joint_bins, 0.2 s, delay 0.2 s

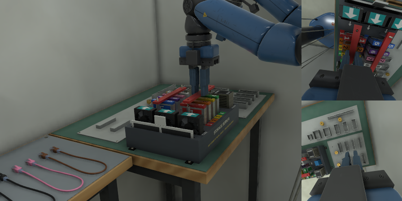R joints 4 0 131 0 -111 -1, 455 -244 238, 34 -2 -94, -7 -100 0, 13. L joints -17 -4 118 0 -113 107, 381 121 132, 0 0 -100, 100 0 0, 17. Torso joints 830. Base. Camera 48 850 352, 54 -79 -29, -84 -55 -7

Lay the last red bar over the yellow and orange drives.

128 128 128 128 128 128 35 128 127 126 128 131 128 0 128 128 128 128
